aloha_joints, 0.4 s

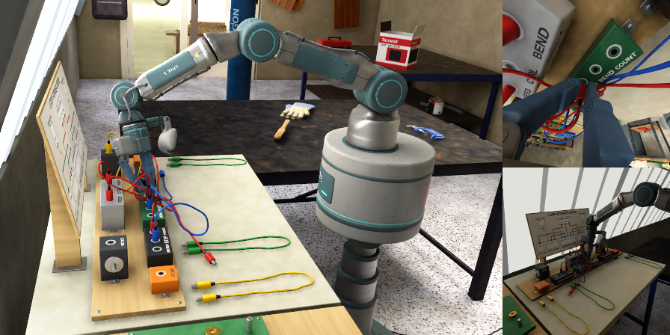R joints -7 65 55 -156 -73 59, 699 175 76, -24 37 -90, -89 -46 4, 11. Torso joints 250. Base. Camera 630 1396 655, -15 -91 -38, -99 13 7
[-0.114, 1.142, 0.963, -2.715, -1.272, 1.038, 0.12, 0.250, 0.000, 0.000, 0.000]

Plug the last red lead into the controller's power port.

[-0.114, 1.154, 0.954, -2.715, -1.270, 1.037, 0.00, 0.250, 0.000, 0.000, 0.000]
